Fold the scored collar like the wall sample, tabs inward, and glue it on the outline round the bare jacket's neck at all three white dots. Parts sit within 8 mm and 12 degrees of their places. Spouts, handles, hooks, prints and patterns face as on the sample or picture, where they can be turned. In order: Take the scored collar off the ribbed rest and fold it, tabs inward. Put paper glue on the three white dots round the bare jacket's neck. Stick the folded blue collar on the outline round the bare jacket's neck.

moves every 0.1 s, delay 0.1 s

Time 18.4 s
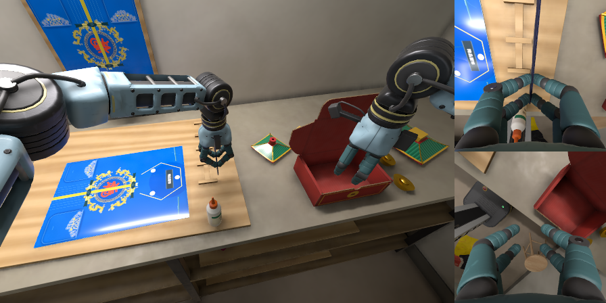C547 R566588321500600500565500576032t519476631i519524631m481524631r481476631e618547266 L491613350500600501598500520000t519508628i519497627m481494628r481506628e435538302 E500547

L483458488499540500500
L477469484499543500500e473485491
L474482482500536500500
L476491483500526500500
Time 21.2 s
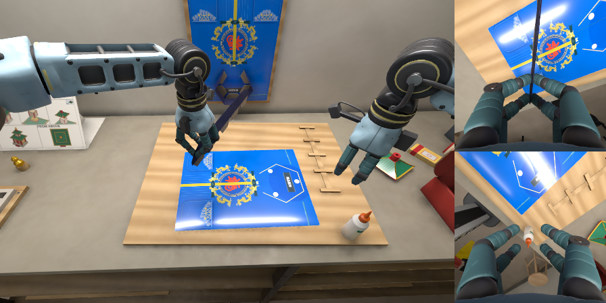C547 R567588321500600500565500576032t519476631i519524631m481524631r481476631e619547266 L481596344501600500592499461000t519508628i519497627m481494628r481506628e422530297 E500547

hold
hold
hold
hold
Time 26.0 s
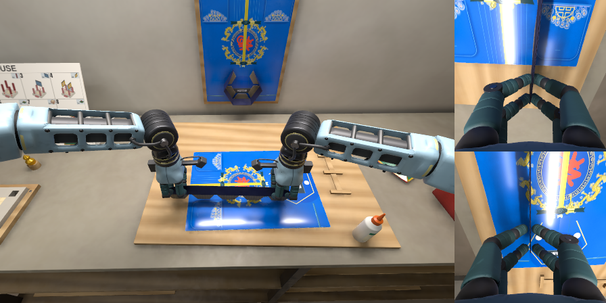C547 R537626330500600500502500600003t519490631i519509631m481509631r481491631e600560288 L464626332500600500505500400000t519508628i519497627m481494628r481506628e404543293 E500547

Rt500505500i500495500m500495500r500505500
Rt500508496i500488494m500488494r500512494
Rt500516491i500475485m500475485r500524485
Rt500522484i500466474m500466474r500534474
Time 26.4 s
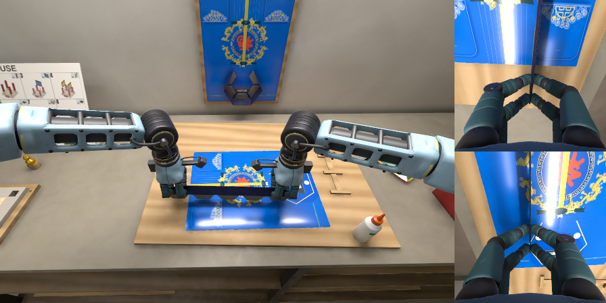C547 R537626330500600500502500600000t519494631i519506631m481506631r481494631e600560288 L464626332500600500505500400000t519508628i519497627m481494628r481506628e404543293 E500547

R500500500499500500500t500521486m500468476r500532476 L500500499499500500500
R500500502493500500500i500468476 L499501502493501500500
R500501506486500500500 L499502505486502501500
R500502511477500501500 L499504509477504501500
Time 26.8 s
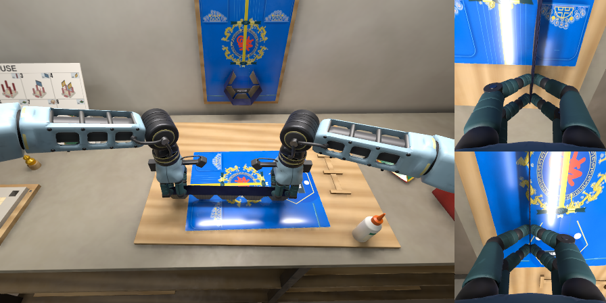C547 R537626331500600494502506600000t519494630i519505630m481505630r481494630e598560290 L464627333500600494504494400000t519508628i519497627m481494628r481506628e406544294 E500547

R500504515471500501500 L500506511471505500500
R500506515472499501500 L500507511472505499500
R500507513479499501500 L500508511479504498500
R500509512492500501500 L500510510492503499500i500522486m500527480r500471478
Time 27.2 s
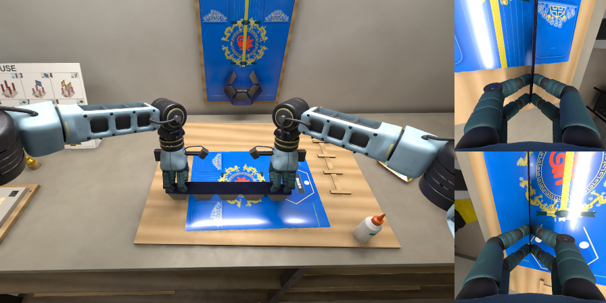C547 R537628335500594465502535594000t519494630i519505630m481505630r481495630e585563295 L464629336499594465499465406000t519508628i519497627m481494628r481506628e417551299 E500547

R500510511505500500500 L500511510505501500500
R501513509518500500500 L500513509518501500500
R501514506527500500500 L500515506527500500500
R501513501529500500500 L499514502529500500500
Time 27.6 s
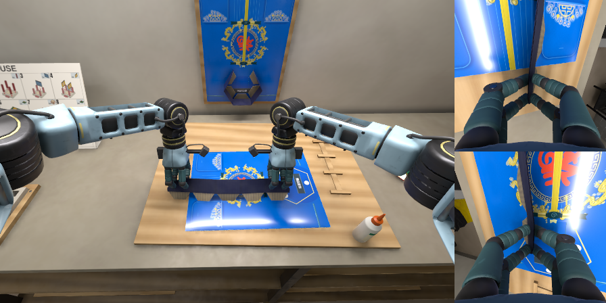C547 R537631339500597476501524597000t519495629i519506630m481507631r481496629e586564295 L464632340500597476498476403000t519508627i519496627m481494628r481505627e416552299 E500547

R501510497526500500500t500519488m500467475r500530478 L499511498526500500500t500487494i500523484m500529479r500472479e477486490
R500506497518500501500 L500507497518500500500
R500503498
hold
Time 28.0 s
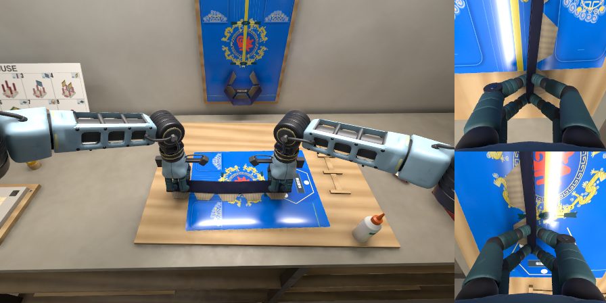C547 R537634340500600498501502600000t519495629i519506630m481507631r481496629e594563292 L464634341500600499499499400000t519508627i519496627m481494628r481505627e410548297 E500547

hold
hold
L499503499
R500502499503500500500t500519489i500467475m500466474 L499503498503500501500
R500502496509500500500 L499503496508500501500
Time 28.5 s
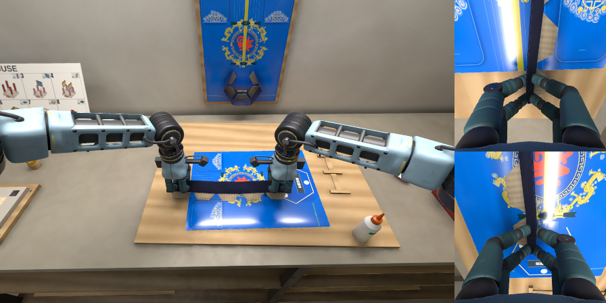C547 R537634339500600500501500600000t519495629i519506630m481506631r481496629e594563292 L464634341501600500498500400000t519508627i519496627m481494628r481505627e410547297 E500547

R501502492516500500500 L499504492516500501500
R501503487524500500500 L498505488524500501500
R501505483530500500500 L498506484531500500500
R501507482534500500500 L498508482534500500500t500485492i500524483m500527482r500475483e478507487
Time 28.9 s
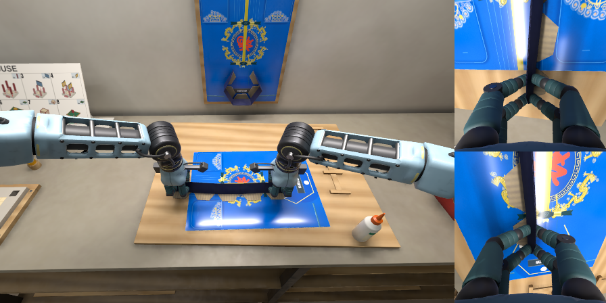C547 R537634338501599517501483599000t519495629i519506630m481507631r481496629e598563289 L464634339500599517498517402000t519507627i519496627m481494628r481505627e407545295 E500547

R501508482534500500500t500518490r500529479e520508481 L498510483534500499500e480518489
R501509486530500500500t500520488i500468476m500467476r500530478 L498510487530500499500e485524492
R500509490524500501500 L499510491524501499500
L499509496515501499500
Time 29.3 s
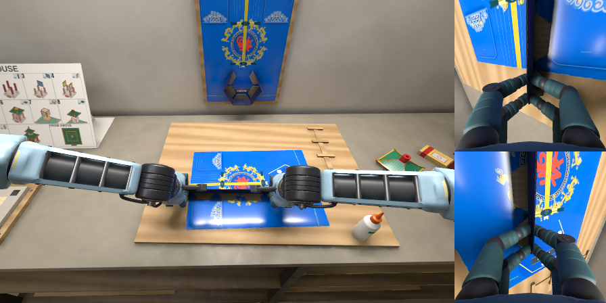C547 R537634334501584554501446584000t519496629i519506630m481506630r481496629e605565284 L464634336500584554498554416000t519506626i519494628m481494628r481505627e400549292 E500547

R501506498507500501500
R501505500
hold
hold
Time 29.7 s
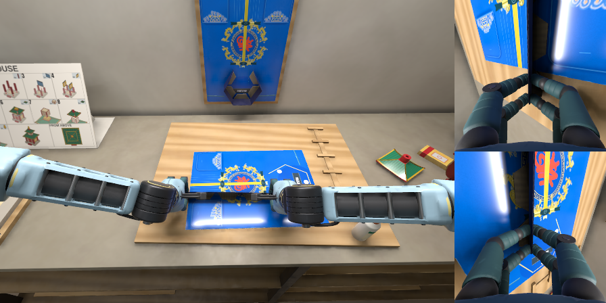C547 R537634334501581559501441580000t519495629i519506630m481506630r481496629e606566283 L464635336501580560498560420000t519506627i519494628m481494628r481505627e399551292 E500547

hold
hold
hold
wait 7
R501503503491500500500 L499505503491500500500
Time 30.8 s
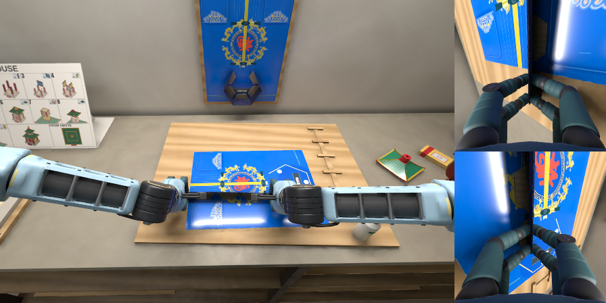C547 R537634334501580559502441580000t519495629i519506630m481506630r481496629e606566282 L464635336501580560498560420000t519506627i519494628m481494628r481505627e399551292 E500547

R501501506482500500500 L499503506482500501500
R501499511471500500500 L498502510471500501500
R501499514463500501500 L498501513463500501500
R501499516458500501500 L499502515458500500500
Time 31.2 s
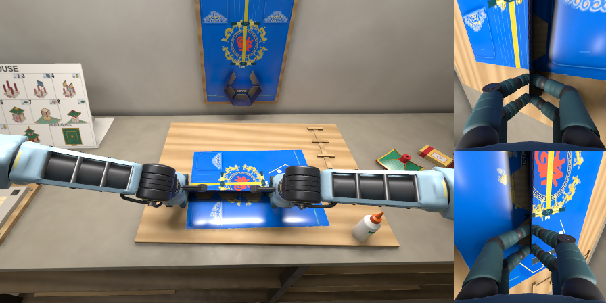C547 R537634336502592538501462592000t519495629i519506630m481506630r481495629e603563286 L463634337499592538498538408000t519506627i519495627m481494628r481505627e402546294 E500547

R500500515457502502500 L500502513457498499500
R499500504465510503500 L501503502465490497500
R497501491476521503500 L502503489476479497500
R494500476488532501500 L505502475487468499500
